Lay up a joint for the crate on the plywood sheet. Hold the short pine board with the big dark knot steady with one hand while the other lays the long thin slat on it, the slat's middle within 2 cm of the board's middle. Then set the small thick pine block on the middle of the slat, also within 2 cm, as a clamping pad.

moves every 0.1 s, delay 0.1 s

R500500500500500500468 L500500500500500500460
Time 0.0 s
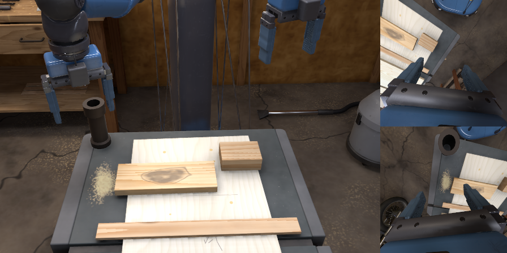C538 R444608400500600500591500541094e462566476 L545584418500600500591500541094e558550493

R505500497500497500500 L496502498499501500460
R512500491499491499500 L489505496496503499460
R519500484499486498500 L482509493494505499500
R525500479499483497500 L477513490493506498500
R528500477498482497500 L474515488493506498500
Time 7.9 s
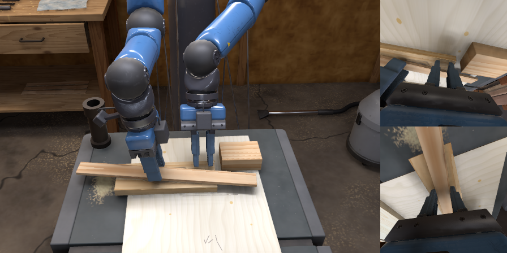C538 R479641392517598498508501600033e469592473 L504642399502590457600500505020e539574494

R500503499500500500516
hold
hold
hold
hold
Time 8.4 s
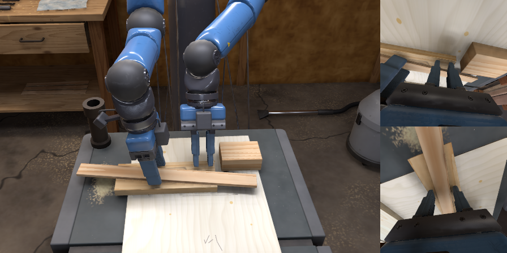C538 R480642392517598498508501600045e469592472 L504642399502590457600500505020e539573494

hold
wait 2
R501494500 L503493500
R502487500500500500540 L508479498
R507482502500500500540 L515463493
R512480505500499501540 L522457492500499500540
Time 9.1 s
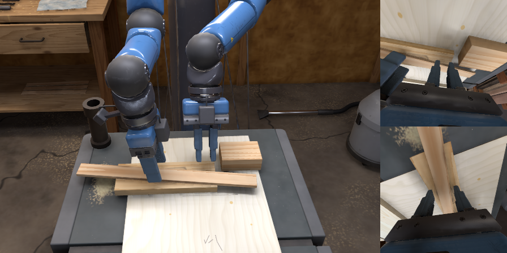C538 R480639392517598498508501600049e469592472 L507636398502591458600500505020e540575495

R517482507500498502540 L527456491500499500540
R521486508500498503533 L531456489500500500540
R524490508501499503500 L533457487500500500540
R524493508501499502500 L534458486500500500540
R524496508500498502500 L535460486500500500540
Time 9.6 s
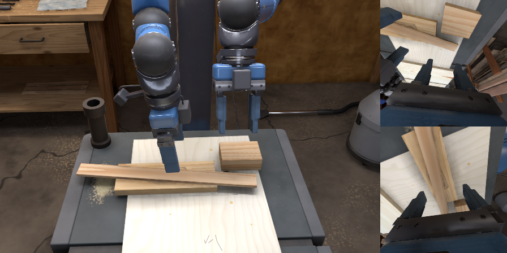C538 R491631396513599499506501600090e473592473 L523612393502591458600500506060e546575492

R525498509500498502500 L535460486500500500527
R526498509500498502500 L535460486
R525499509500498502500 L535461486
R525500509501498502500 L533465487
R525500509501498502500 L529470489
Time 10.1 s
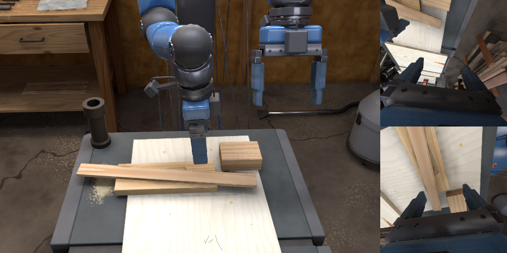C538 R505630401509600499502501600090e477593475 L542590385502590457600501505094e554568483

R525500508500498502500 L522477491
R525501508500499502500 L516484494
R525502509500498502500 L508491498
R525502509500498503500
R522503508500498503500 L500500500
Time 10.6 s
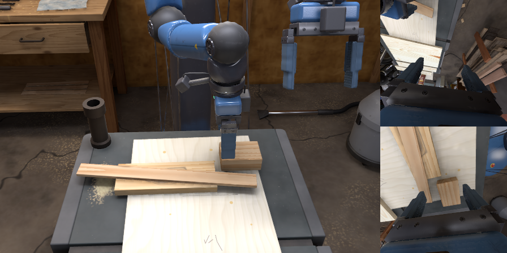C538 R517630405504600500499500600090e482592476 L551581382502591458600500505094e559563478

R519505506500498502500
R513506504500499501500 L500500500
R507506503500499501500
R503504502
hold
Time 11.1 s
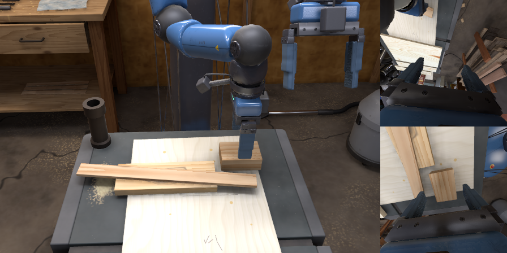C538 R526633408500600500496500600090e486592476 L551581382502591458600500506094e559563478

hold
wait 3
R500499501
R500498501
hold
hold
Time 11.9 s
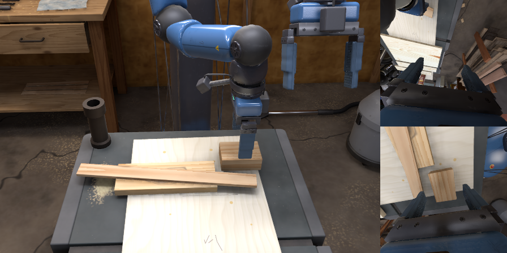C538 R526633408500600500496500600090e486592476 L551581382502591458600500506094e559563478

R500500500
R500502500
R500511500
R500520500
R500521500
R500517500500500500460
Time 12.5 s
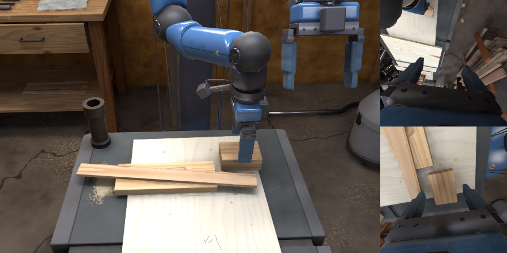C538 R526638408500600500496500600090e486592476 L551581382502591458600500506094e559563478

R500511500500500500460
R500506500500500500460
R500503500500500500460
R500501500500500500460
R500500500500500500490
